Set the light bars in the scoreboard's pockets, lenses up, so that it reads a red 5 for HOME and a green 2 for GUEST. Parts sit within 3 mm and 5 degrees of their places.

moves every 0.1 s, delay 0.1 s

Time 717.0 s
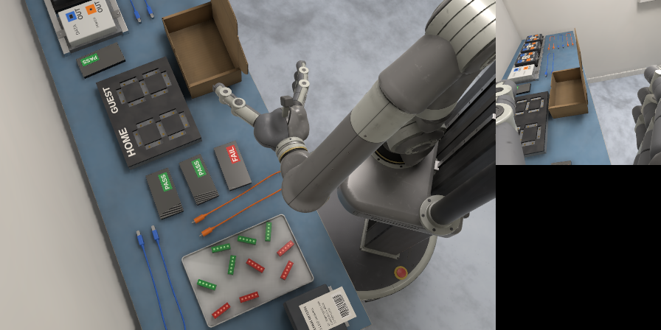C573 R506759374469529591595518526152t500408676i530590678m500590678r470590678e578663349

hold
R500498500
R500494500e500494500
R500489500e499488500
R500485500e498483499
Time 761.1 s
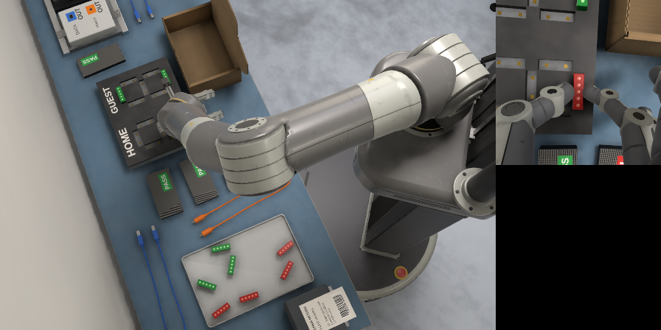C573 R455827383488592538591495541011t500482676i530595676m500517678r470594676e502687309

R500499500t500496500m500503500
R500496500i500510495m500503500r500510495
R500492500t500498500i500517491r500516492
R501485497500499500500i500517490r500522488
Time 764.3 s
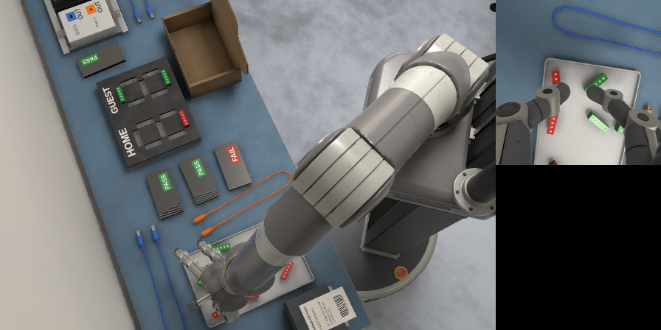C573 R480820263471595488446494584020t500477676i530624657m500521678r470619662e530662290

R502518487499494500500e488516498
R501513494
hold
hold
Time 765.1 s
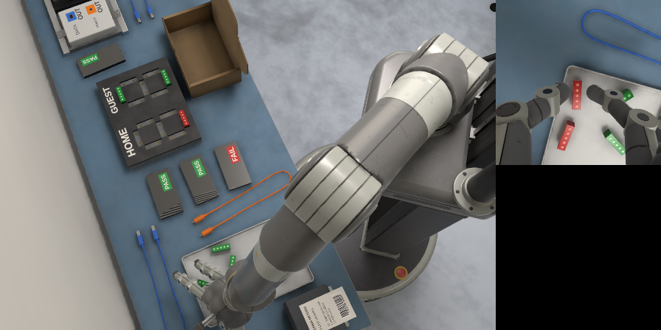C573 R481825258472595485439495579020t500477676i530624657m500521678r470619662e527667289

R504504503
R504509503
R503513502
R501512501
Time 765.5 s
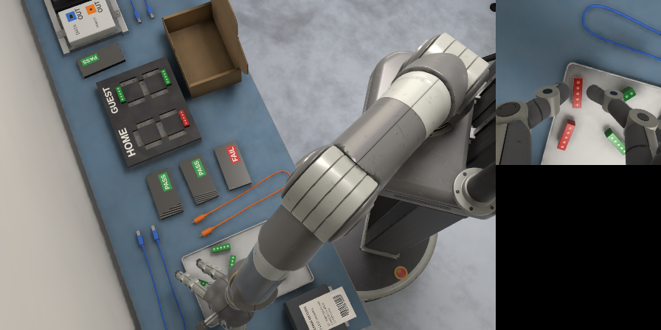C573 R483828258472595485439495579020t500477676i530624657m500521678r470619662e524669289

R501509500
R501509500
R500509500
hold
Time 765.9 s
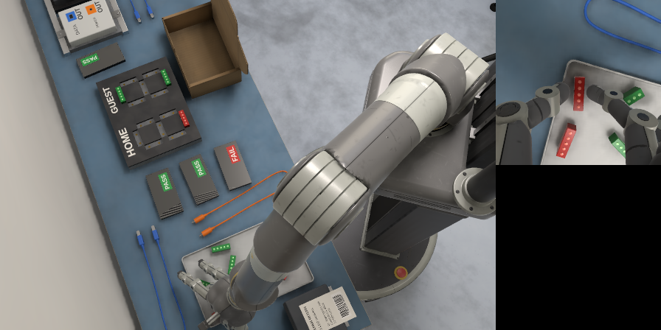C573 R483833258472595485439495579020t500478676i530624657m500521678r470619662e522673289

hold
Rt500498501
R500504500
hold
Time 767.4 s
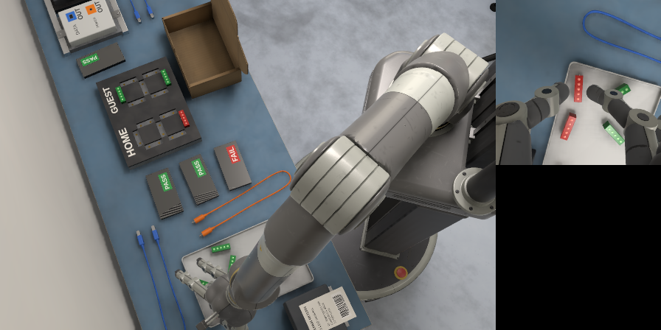C573 R483815258472595484439496579021t500476676i530624657m500521678r470619662e532658292

R500463500
R499473500
R500483500
R500492500
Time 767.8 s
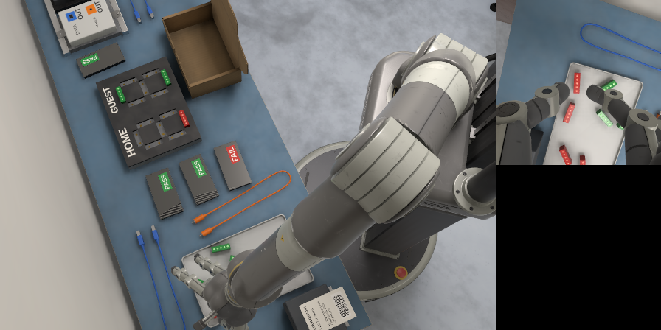C573 R483802258473595484439496579021t500476676i530624657m500521678r470619662e541649292

hold
hold
hold
R500500500500501500500
R500500501499503500500
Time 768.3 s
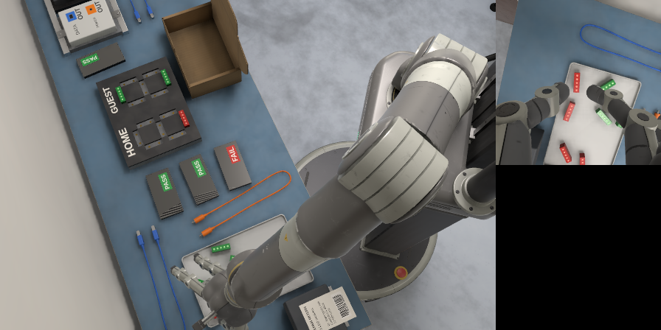C573 R483802258473595485439495579021t500476676i530624657m500521678r470619662e541649292

R500501501498505499500
R500501501497508498500
R500502501497510498500
R501502502496513497500
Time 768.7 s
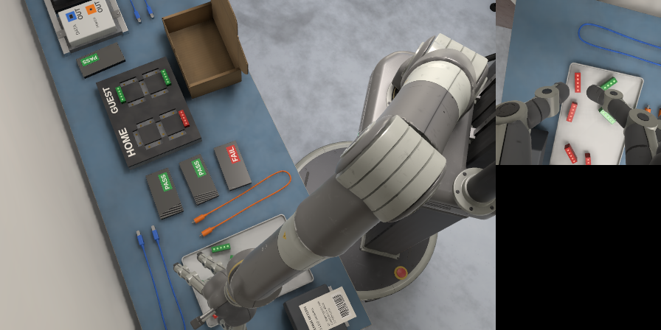C573 R483802258473595484448499585021t500476676i530624657m500521678r470619662e541649293

R501502502494516496500
R500503503494518496500
R499503504494521496500
R501503503493524495500
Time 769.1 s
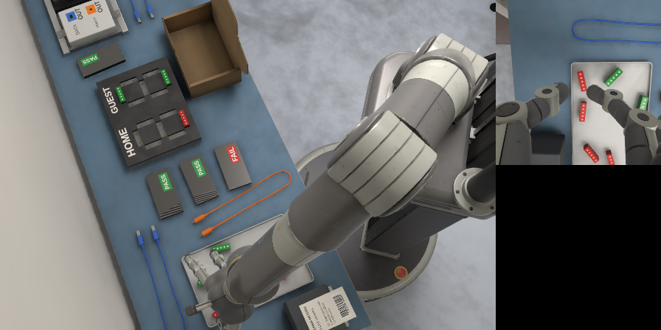C573 R483803259474595483467508594021t500476676i530624657m500521678r470619662e538649294

R501503504492526494500
R500504505491528494500
R500504505491530493500
R500503506491531493500
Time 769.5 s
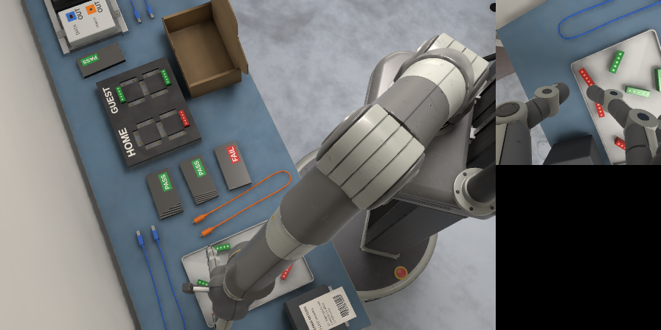C573 R484805261475595482514522596021t500476676i530624657m500521678r470619662e533649298

R500503505491533493500
R500503507491535492500e493502506
R501504507491537491500
R501504507491538491500
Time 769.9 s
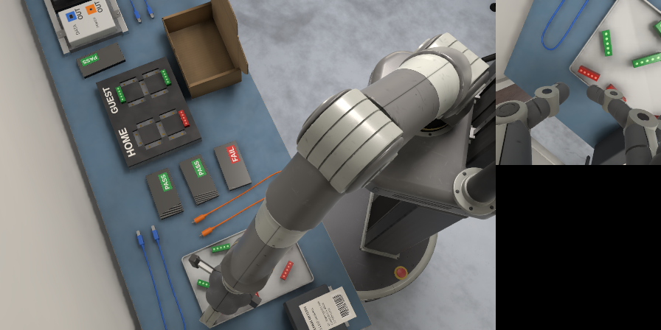C573 R484807263477595481557529576021t500476676i530624657m500521678r470619662e530650301

R502504509491539490500
R502503510491540490500
R503503509491541489500e487501515
R505503508492541489500
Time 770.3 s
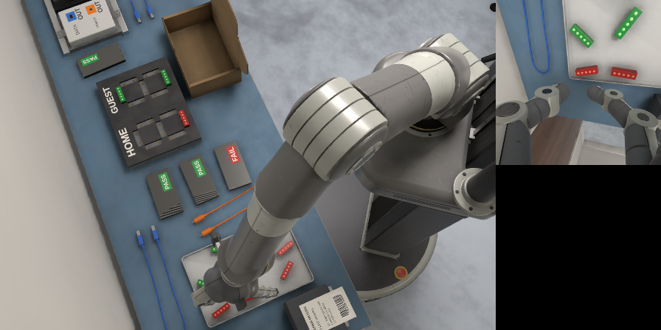C573 R484808267480596481596523516021t500476676i530624657m500521678r470619662e524650307

R506503508492542489500
R506502508492542488500
R506501507493542488500
R506501507493541487500
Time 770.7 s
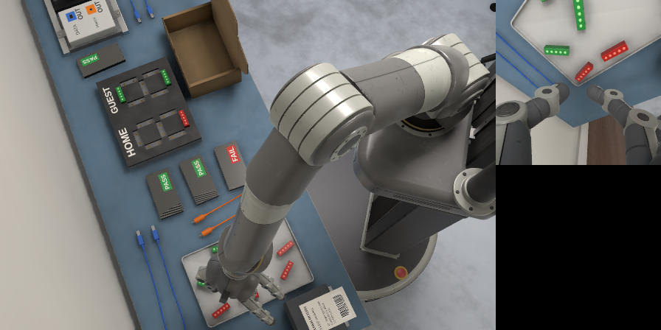C573 R487809270484597481591507459021t500476676i530624657m500521678r470619662e520650312

R508501506494540487500
R509500505494540487500
R509499503495539487500
R509499502495538487500
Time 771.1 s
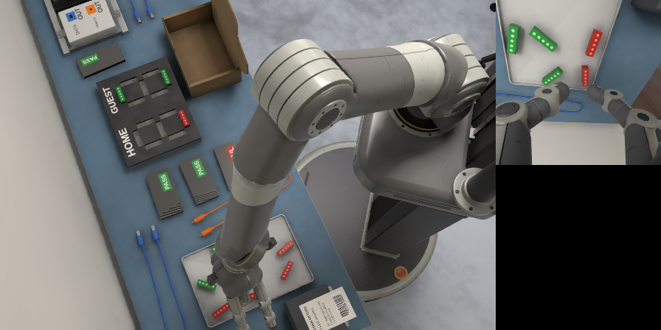C573 R491810273491598479540484410021t500476676i530624657m500521678r470619662e515651321

R508498502495537487500
R508497501496535487500
R508496499496534487500
R508496499496532487500e495501513
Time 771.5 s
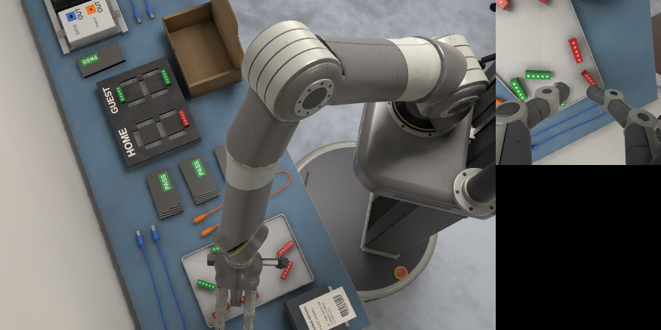C573 R494808273498597476481476405021t500476676i530624657m500521678r470619662e512651327

R507496498497530487500e495501513
R506495497497528488500e494501514
R506495497497526489500
R505495497497524489500
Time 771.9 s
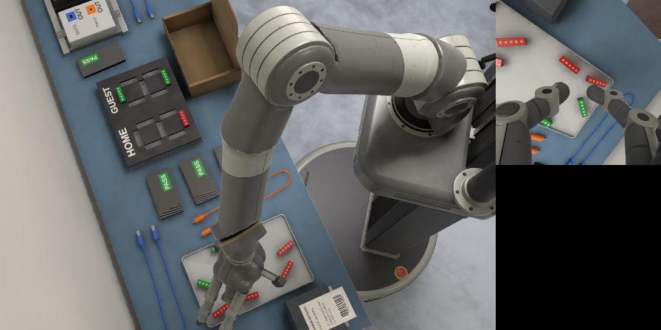C573 R497806272504596471436480426021t500476676i530624657m500521678r470619662e510651332

R505496497498521490500
R504496497498518491500
R503496498498516492500
R502496498499514493500
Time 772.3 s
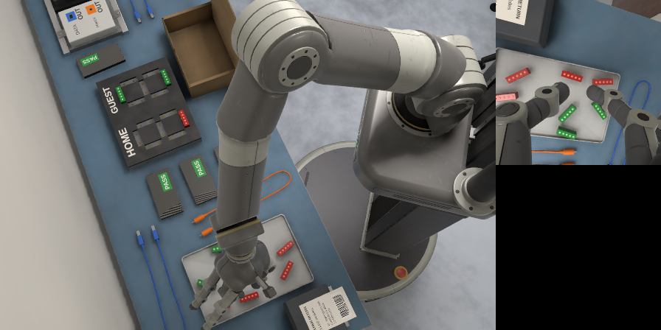C573 R499804271508594466414490450021t500476676i530624657m500521678r470619662e508652337

R502496498499512494500
R502497497499509496500
R501498499499506497500
R500499500499504498500
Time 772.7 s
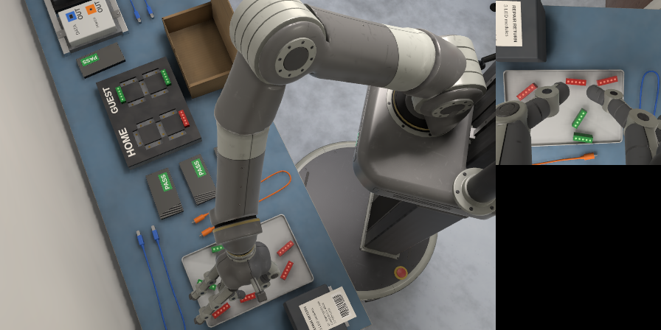C573 R500803270510593464407496465021t500476676i530624657m500521678r470619662e508651338

hold
hold
R500504499t500499500m500502500
R500510500t500490500m500510500
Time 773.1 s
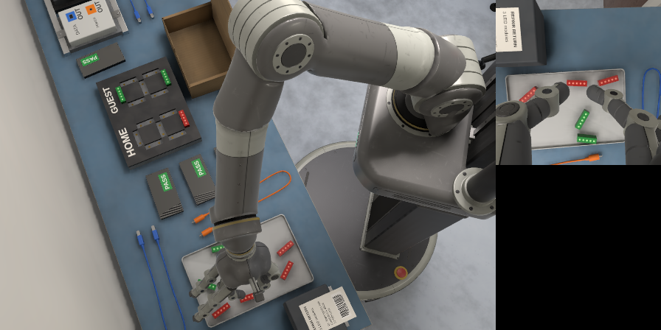C573 R500803269510592463405497468021t500476676i530624657m500521678r470619662e507652339

R500518500t500483500m500517500
R500524500m500515500
R500528500
R500530500
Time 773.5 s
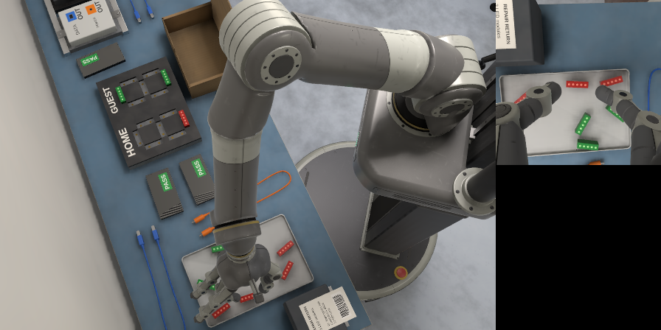C573 R500812269510592463405498468051t500462676i530624657m500537678r470619662e502661338

R501530501
R500527500
R500521500
R500515500
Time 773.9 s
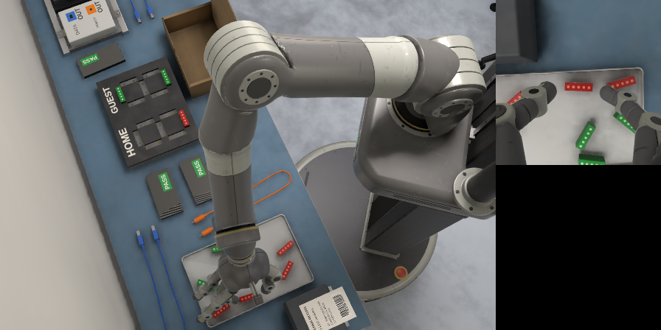C573 R500823269510592463405498468056t500460676i530624657m500539678r470619662e498670336

R500508500
hold
hold
hold
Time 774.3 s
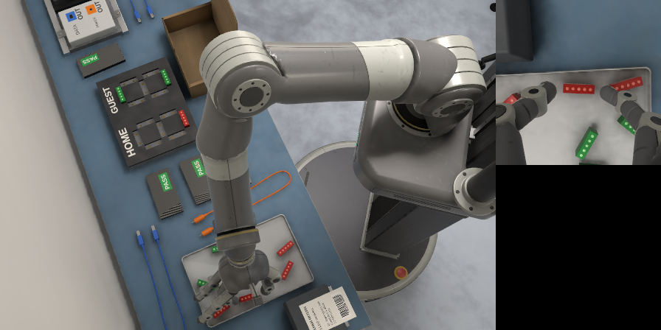C573 R500828269510592463405497468056t500459676i530624657m500539678r470619662e496674336

R500504501
R500508501501500500500
R500510501
R500510500
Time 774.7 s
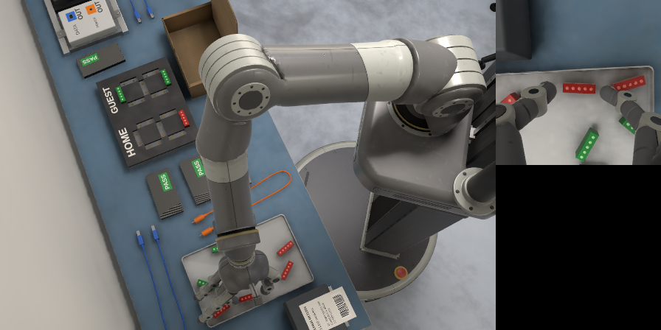C573 R500831269510593464405498468056t500459676i530624657m500539678r470619662e495676335

R500509500
R500507500
R501504500
R500501500
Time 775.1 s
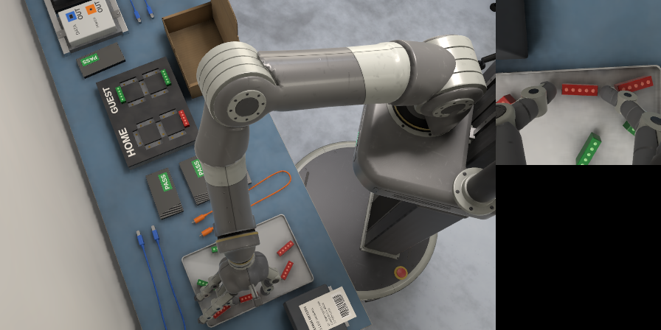C573 R500834269510593464405498468056t500459676i530624657m500539678r470619662e494679334

hold
hold
R500501500499500500500
hold
R499501501
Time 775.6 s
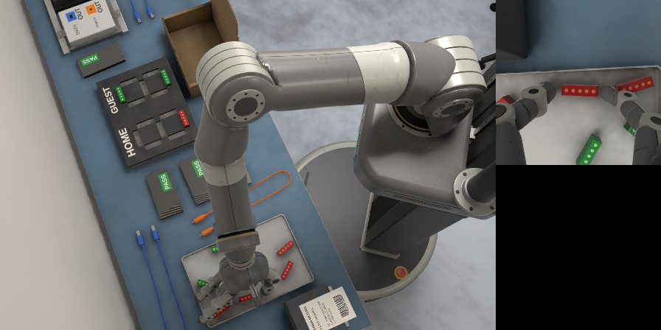C573 R500834269510592463405497468056t500459676i530624657m500539678r470619662e494680335

hold
hold
hold
Rt500505500m500495500
hold
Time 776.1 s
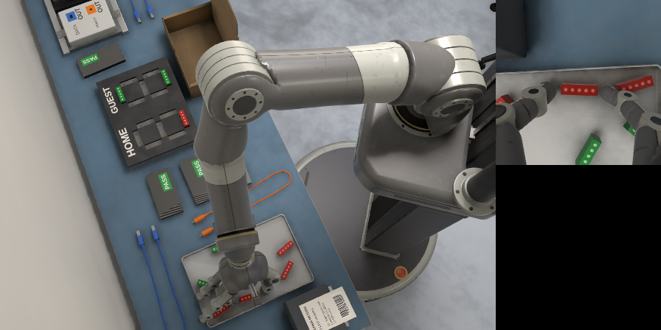C573 R500834269510592463405497468054t500460676i530624657m500538678r470619662e494680336

Rt500505500m500495500
Rt500505500m500495500
Rt500505500m500495500
Rt500501499m500498499
Rt500504499i500497503m500493498r500504497
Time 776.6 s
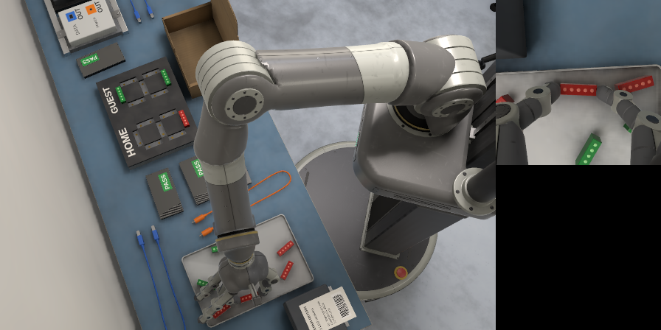C573 R500834269510592463405497468045t500465676i530624657m500533679r470619662e494680336

Rt500507498i500494505m500489497r500499500
R500498500t500508498i500493506m500488497r500495504
R501494500t500508498i500492506m500488497r500492506
R500487502i500492506r500492506
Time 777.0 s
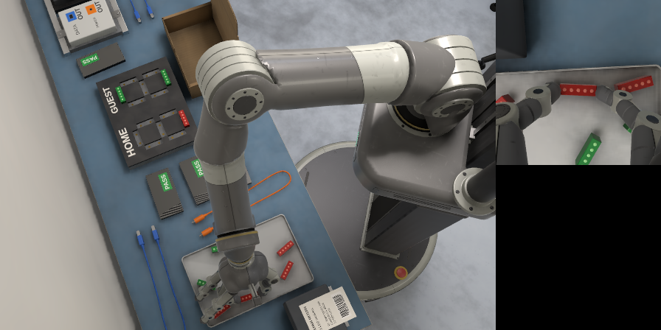C573 R500833269510592463405497468043t500466676i530617663m500532678r470616665e494679336

R498480505500501500500i500492506r500492505
R493478513500504500500i500492505r500492505
R486479526500509500500i500492505r500492505
R481483537500512500500i500492505r500492505
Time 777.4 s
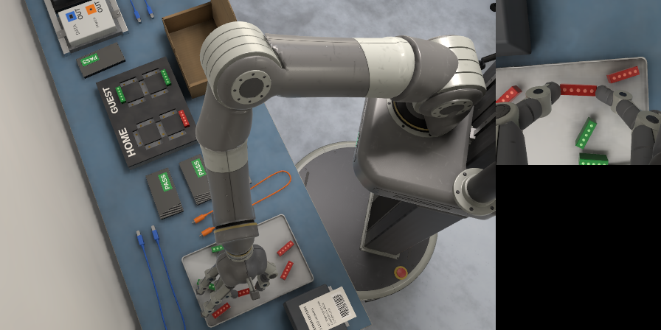C573 R497824276507592462403497475043t500466676i530607670m500532678r470606671e496670342

R477488544500514500500i500492505r500494503
R476492546500516500500i500492504
R476494546500517500500r500497501
R477495546500518499500i500496502r500496501
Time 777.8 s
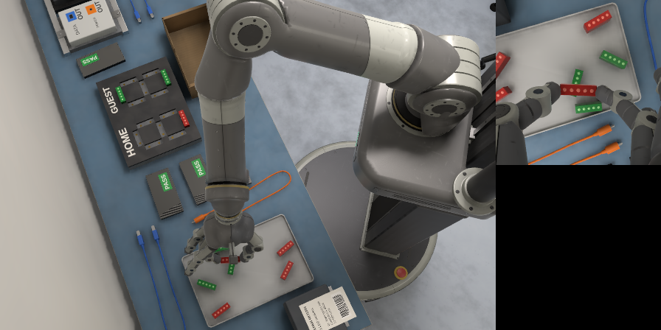C573 R486820295498592462400497499043t500466676i530598675m500532678r470599674e498666361

R476496546500518500500i500497501r500496502
R476496544500519500500
R478497543500519500500
R478497542500518500500
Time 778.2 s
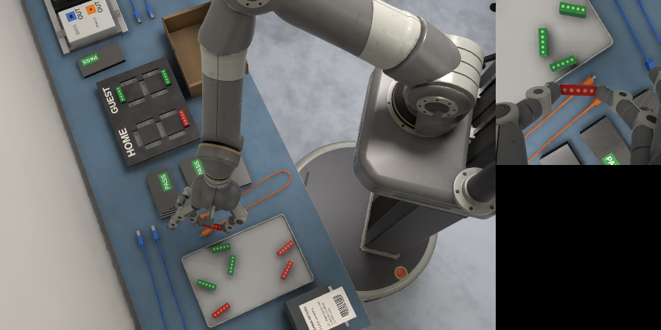C573 R476818313488592463403497524043t500466676i530595676m500532678r470596676e500664374

R478497541500518500500
R478496541501518500500
R478496542501518500500
R477497543500519500500
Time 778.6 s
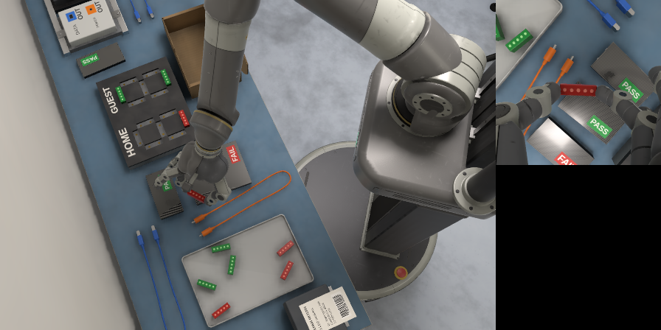C573 R465817334478592469415498553043t500466676i530595676m500532678r470595676e506662387

R477497543500519501500
R477497544500518501500
R475497545500518500500
R475498546501518500500
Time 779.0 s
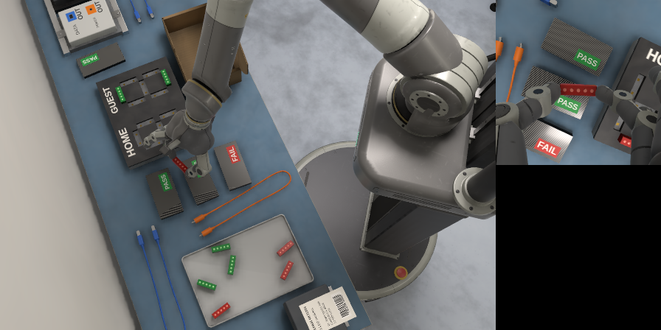C573 R454815354470592476434498575043t500466676i530595676m500532678r470595676e510662394

R475499546501517500500
R476503543500515500500
R479508539500513501500
R484513531501509501500
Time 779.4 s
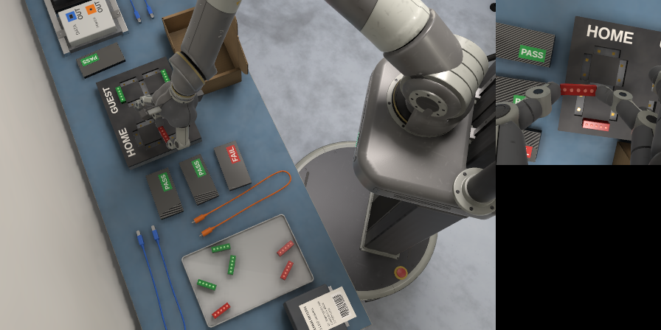C573 R444816371466592483451498587043t500466676i530595676m500532678r470595676e510663396

R491517518501506500500
R496515507501504500500
R499508501
R500501500
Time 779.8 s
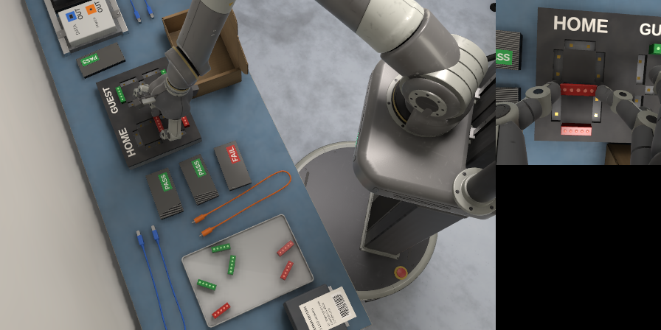C573 R440823378464592487459497591043t500466676i530595676m500532678r470595676e507670399

hold
hold
Ri500506497r500506497
hold
Ri500506497r500506497
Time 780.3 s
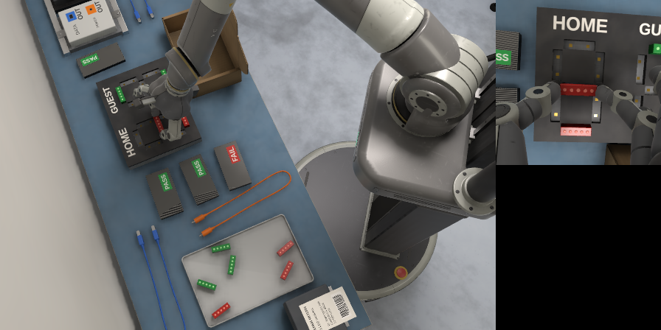C573 R441822378464592487459497591043t500466676i530597675m500532678r470598675e507670399

Ri500506497r500506497
Ri500506497r500506497
Ri500506497r500506497
Ri500505497r500505497
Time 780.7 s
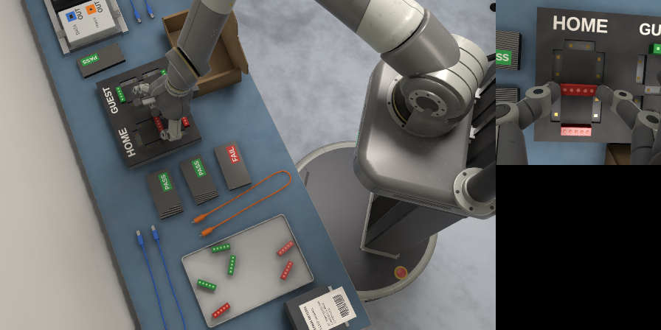C573 R441822378464592487459497591043t500466676i530605671m500532678r470605671e507670399

Ri500505497r500505496
hold
hold
R500503500i500511492r500511492
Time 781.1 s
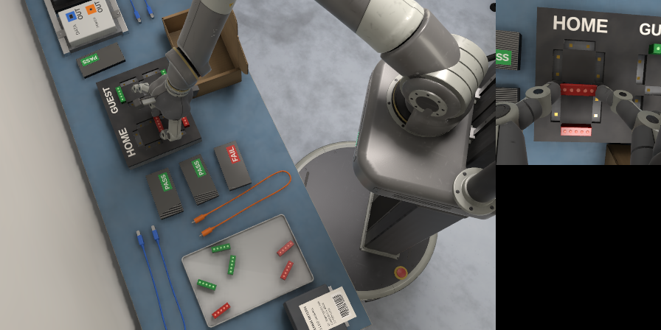C573 R441822378464592487459497591043t500466676i530610668m500532678r470610668e507670399

R500506500
R499507500i500510492r500510492
R499507500i500509493r500508493
R500507500
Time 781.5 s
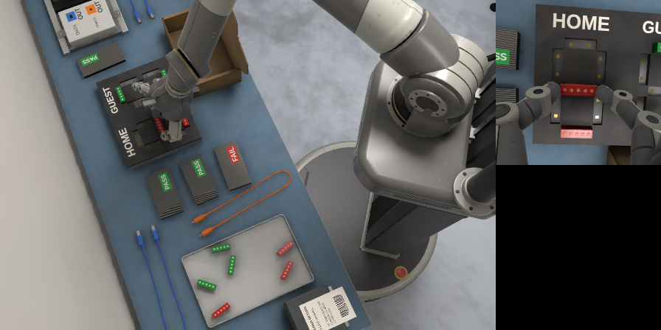C573 R440825378464592487459497591043t500466676i530621660m500532678r470622659e506672399

R500506500
hold
hold
hold
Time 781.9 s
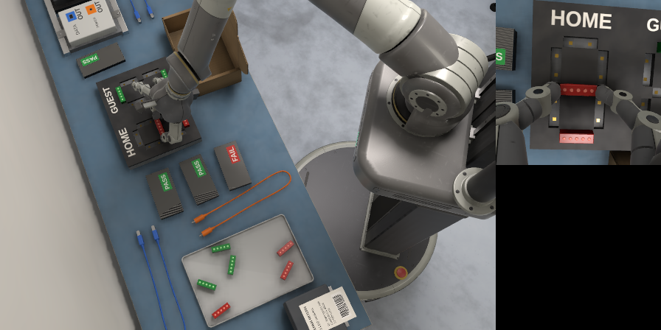C573 R440827378464592487459497591043t500466676i530626656m500532678r470626655e506674400

Rt500504499m500494499
Rt500501500m500499500
Rt500498500m500501500
Rt500497500m500502500
Rt500496500m500503500
